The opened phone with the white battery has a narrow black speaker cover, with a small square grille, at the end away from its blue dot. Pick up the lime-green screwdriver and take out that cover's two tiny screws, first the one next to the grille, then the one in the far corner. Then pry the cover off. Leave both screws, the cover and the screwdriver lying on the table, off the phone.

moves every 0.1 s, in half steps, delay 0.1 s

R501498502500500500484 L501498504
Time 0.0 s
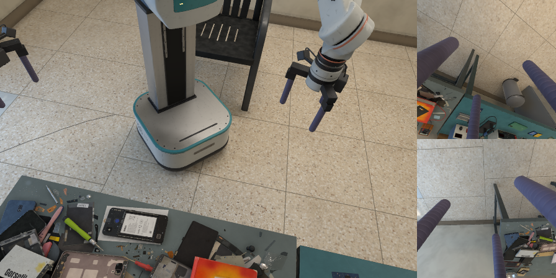C553 R369647396500600500583500555116e457543416 L575643383500600500583500555116e565552478

R509500490500498500500
R522506471500496500500
R537512447500492500500e523516494
R551520426500488500500e530524490
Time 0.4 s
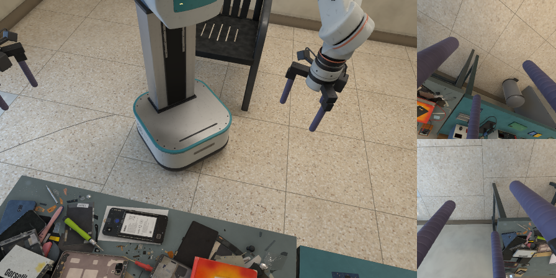C553 R373648392500600500582500557100e458544415 L575643383500600500583500555116e565552477

R559522412498486501500e530526490
R562522409498486501500e526524489
R561522412497486499500e521526487
R561520412497486499500e518530483
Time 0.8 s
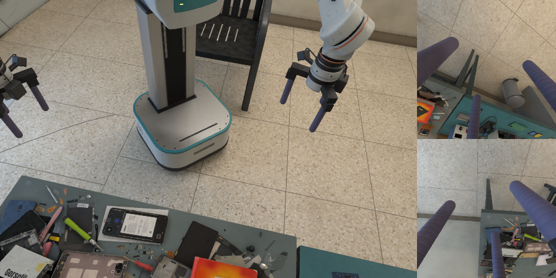C553 R386654372499600501576500565100e465549414 L575643383500600500583500555116e565552477

R561522412499486498500e515532482
R561522412500486500500e511534482
R559522412498488501500e506534481
R561522412497488499500e503538478
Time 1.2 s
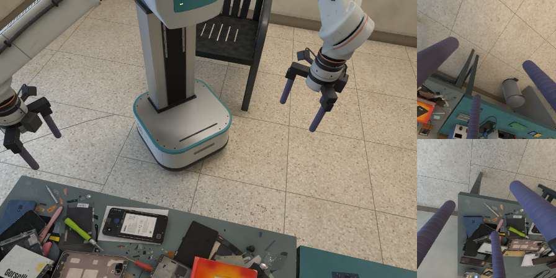C553 R399659352499600501568499573100e468555410 L575643383500600500583500555116e565552478

R561520412497486499500e500542475
R559520412497486499500e495544474 L499498503
R559522412497486499500e488548472
R558522411498486501500e484552472
